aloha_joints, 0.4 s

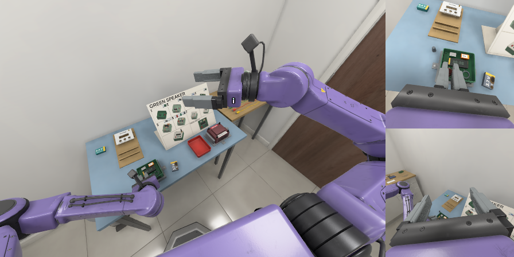R joints 163 87 51 138 106 37 -14, 419 -131 512, 59 78 -21, 81 -57 14, 94. L joints 74 36 69 132 -30 126 72, 421 114 95, 74 19 -64, 25 -97 -1, 12. Torso joints 832. Base. Head -19 48. Camera 125 -26 697, 63 -22 -74, -33 -95 0
[1.286, 0.630, 1.204, 2.300, -0.523, 2.201, 1.259, 0.13, 2.848, 1.513, 0.894, 2.413, 1.844, 0.638, -0.240, 1.00, 0.832, 0.000, 0.000, 0.000, -0.332, 0.837]

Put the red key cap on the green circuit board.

[1.274, 0.633, 1.207, 2.284, -0.520, 2.178, 1.266, 0.00, 2.848, 1.513, 0.894, 2.413, 1.845, 0.638, -0.240, 1.00, 0.832, 0.000, 0.000, 0.000, -0.332, 0.837]
